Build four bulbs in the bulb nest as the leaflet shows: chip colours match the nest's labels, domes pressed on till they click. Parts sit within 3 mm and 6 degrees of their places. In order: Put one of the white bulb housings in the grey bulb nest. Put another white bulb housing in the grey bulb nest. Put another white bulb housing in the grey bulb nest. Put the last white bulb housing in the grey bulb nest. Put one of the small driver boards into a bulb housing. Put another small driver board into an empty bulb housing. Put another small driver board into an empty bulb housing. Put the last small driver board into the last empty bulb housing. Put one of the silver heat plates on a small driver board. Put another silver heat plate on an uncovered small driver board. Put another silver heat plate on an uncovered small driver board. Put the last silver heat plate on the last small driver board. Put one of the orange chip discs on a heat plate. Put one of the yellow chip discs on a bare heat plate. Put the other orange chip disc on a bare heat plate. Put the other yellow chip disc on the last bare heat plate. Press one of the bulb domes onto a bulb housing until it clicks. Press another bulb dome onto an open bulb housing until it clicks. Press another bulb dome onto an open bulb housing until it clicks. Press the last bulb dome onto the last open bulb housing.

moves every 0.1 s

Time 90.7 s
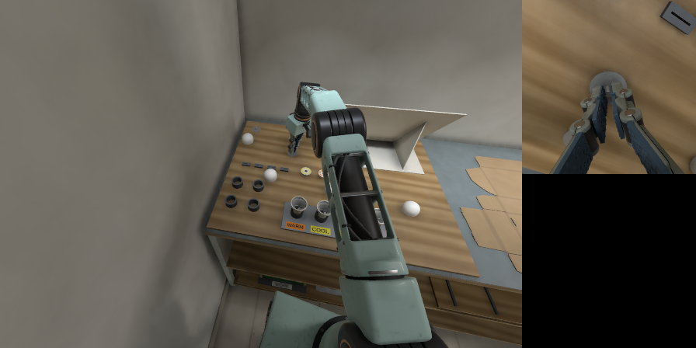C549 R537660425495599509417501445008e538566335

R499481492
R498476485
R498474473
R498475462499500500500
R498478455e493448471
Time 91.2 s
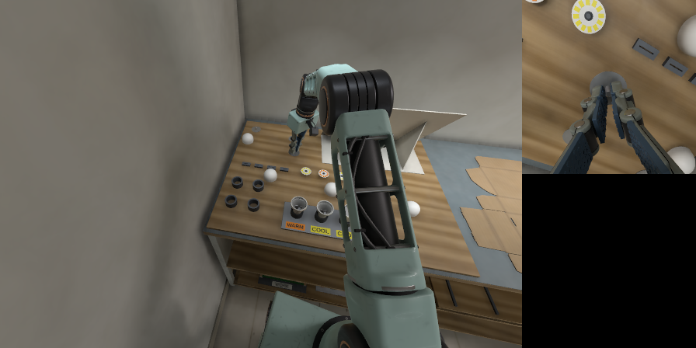C549 R537649414494599510417501445008e536545326

R497482453e493454470
R497486452e496459468
R499488452e498464469
R498490451e498467468
R497491450
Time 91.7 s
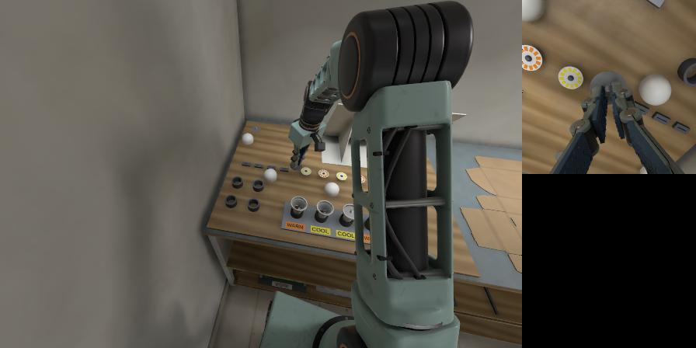C549 R535640385494599510417501445008e534522308

R498493450
R498495451
R497497451
R497499452
R498501459
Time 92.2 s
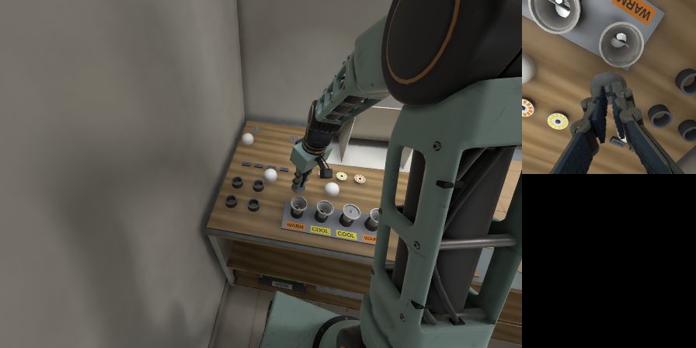C549 R533638361494599510416501445008e535509290

R498502467
R499503478
R500503486
R500502493
hold
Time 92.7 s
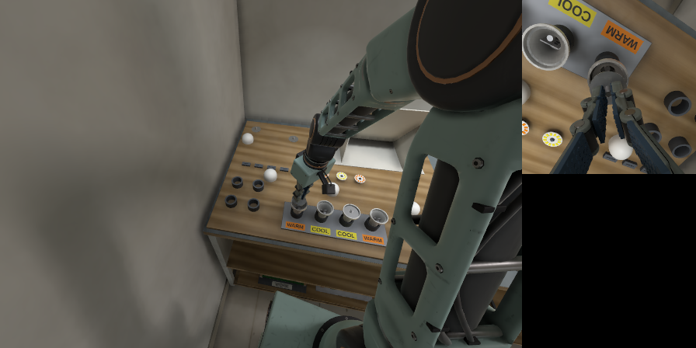C549 R533640349494599509417500445008e536505284

hold
hold
R501503498
R501505497
R501506497
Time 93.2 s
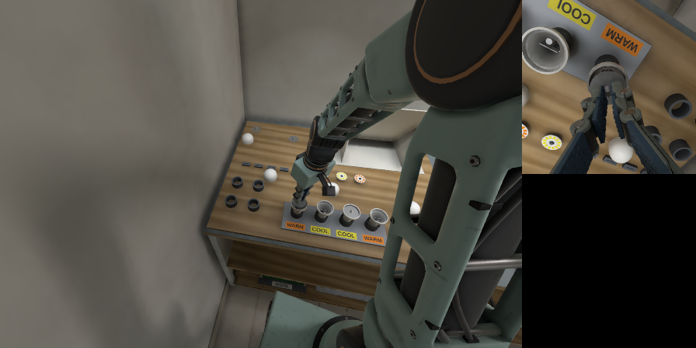C549 R533641349494599509417500445008e536506284

R500506498
R500507499
R500507500
R500505500
R500504500
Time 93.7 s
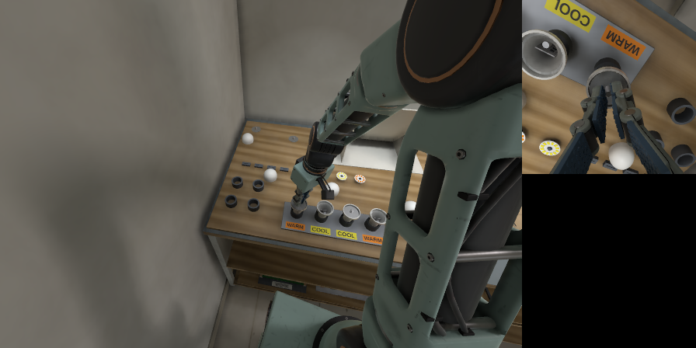C549 R533645348494599509417500445008e536507286

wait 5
R500501499
hold
hold
hold
R500501500500500500506
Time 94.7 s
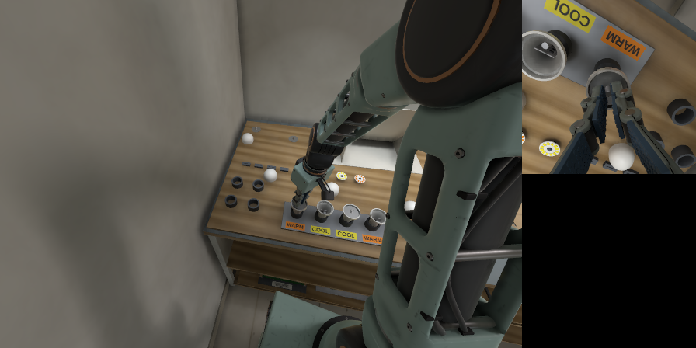C549 R533645348494599509417500445008e536507287

hold
hold
hold
R500496500
R499491500
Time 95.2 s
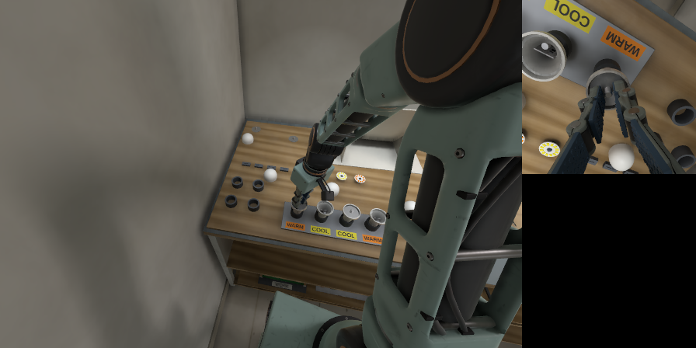C549 R533645348494599509417500445014e536507286

R497488508501501501514
R494489520503501501500
R490493533505502502500
R486497544507504503500
R485500551508504504500
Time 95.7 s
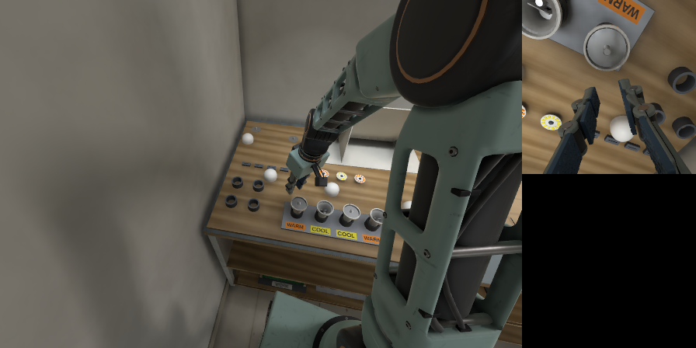C549 R529640361492598516415501448028e535508289

R484501554508504504500e494514524
R484502554509504504500
R484503552509504503500
R485504552509504503500
R483505552509504504500
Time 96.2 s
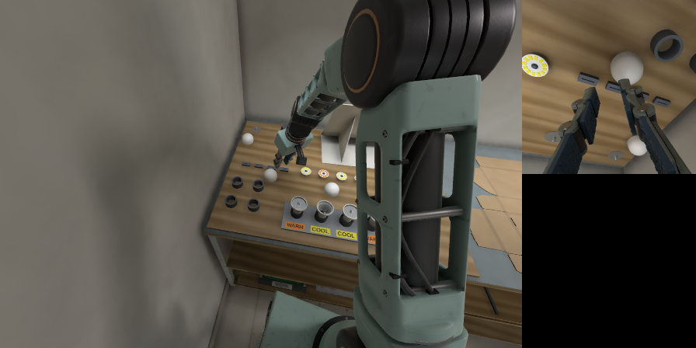C549 R521641388488595530411503454028e532517303

R484505553509504504500
R485505553509504504500
R484506554510504504500
R484507553510505504500
R484507553509505504500
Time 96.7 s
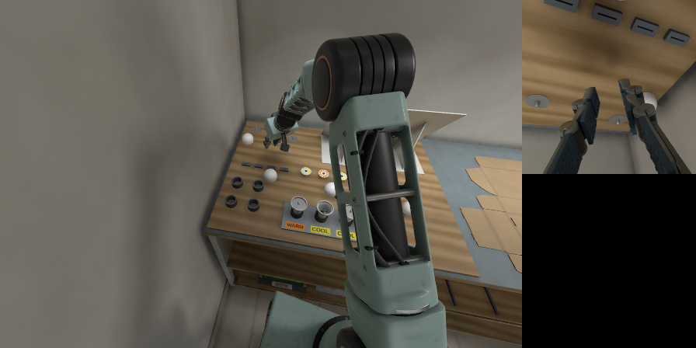C549 R511645420484587546407503463028e529532317

R485507552509504504500
R485508553510504504500
R485509553510504504500
R485510552509504504500
R486511552509505503500
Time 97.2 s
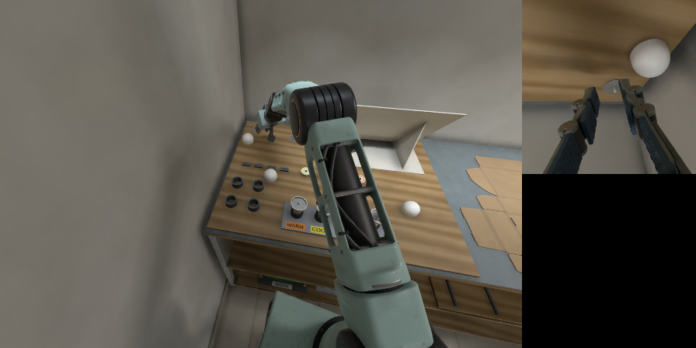C549 R503649448482578560405501470028e525553329

R487512547509504503500
R489511538508503503500
R494509529506503502500
R495508519504502502500
R496505511503501501500
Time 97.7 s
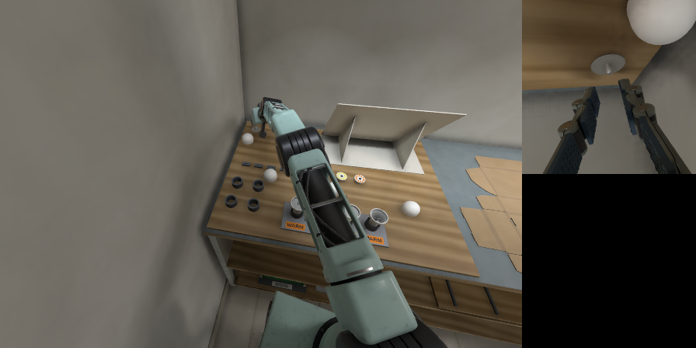C549 R498655466483571568403500475028e522580335

hold
hold
hold
R500501500
R499504499500500500491
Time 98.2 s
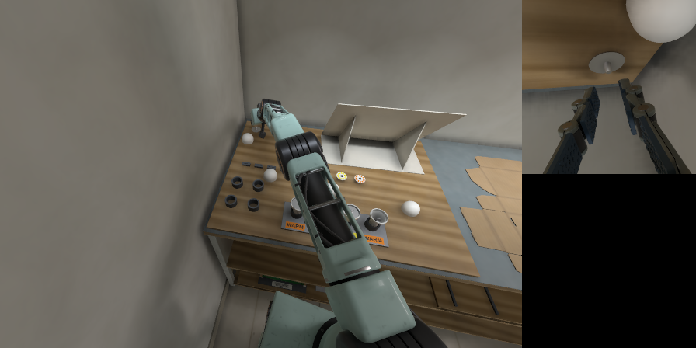C549 R497655468483570570403500476028e521582335

R497509498
R496512497
R497513498
R499510499
R500506500
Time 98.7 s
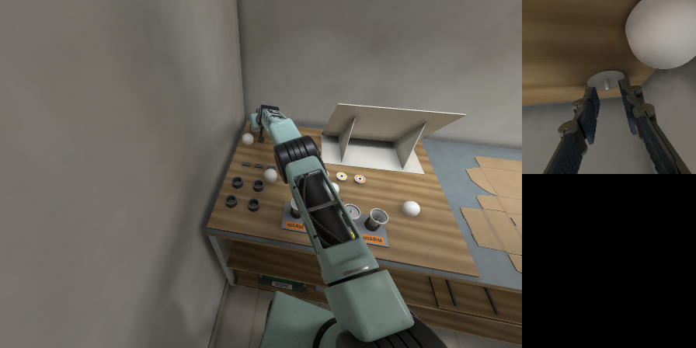C549 R496661467483570570403500476025e521585335

R500503500
hold
hold
R500500500500500500487
hold
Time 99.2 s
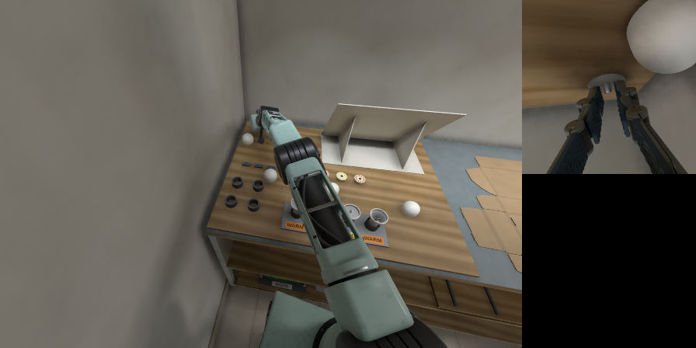C549 R496661467483570570403500476017e521586335

hold
hold
hold
hold
R501494499500499500500
R503488497
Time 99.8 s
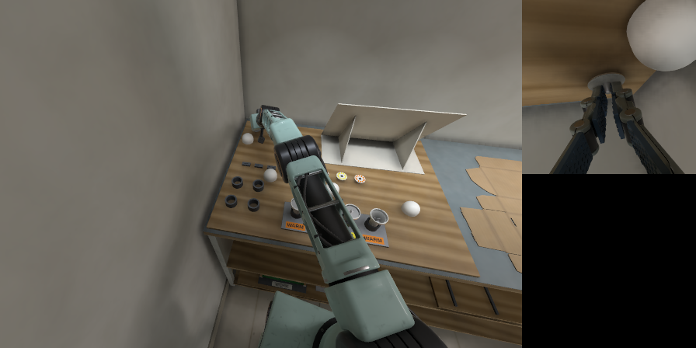C549 R496660466482570570403500475008e521585335

R507484488500498500500
R512483476500496500500
R517482464500495500500
R520482456500494500500
R521483452499493500500
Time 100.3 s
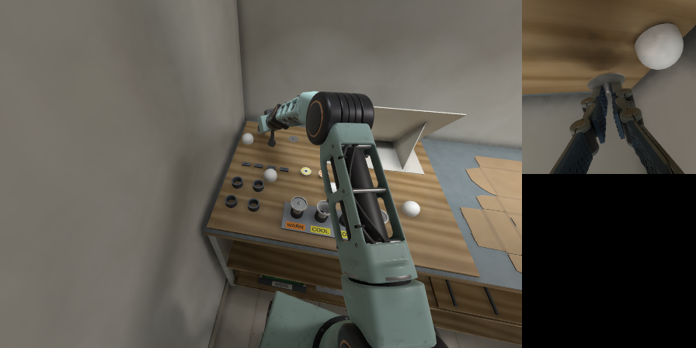C549 R505651449477569569405501468008e535556331

R522484452499492500500
R523486451499492501500
R524487452499493501500
R525487452499493500500
R524488451499492500500
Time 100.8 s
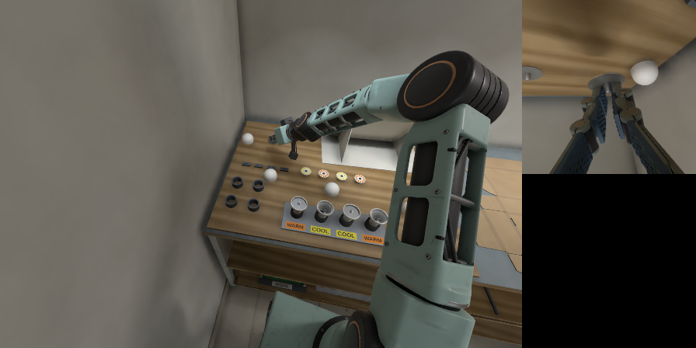C549 R517643422468569565411501455008e565538319

R525490451499492501500
R526491451499493501500
R526492451499493501500
R525493451499493501500
R526494451499492500500
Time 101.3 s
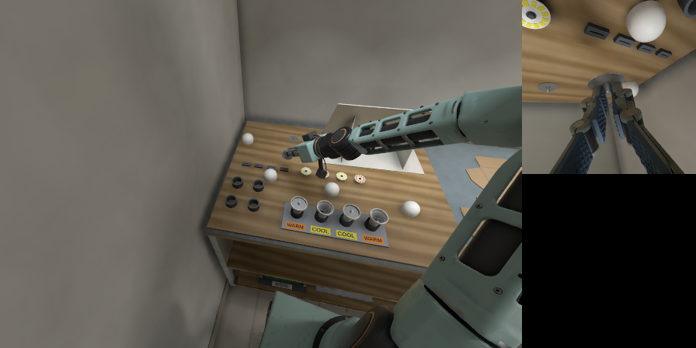C549 R530638394460569560417501444008e590531299

R526494451499492500500
R526495451500493501500
R526497450500493501500
R526499450499493501500
R526499451499493501500e524507447
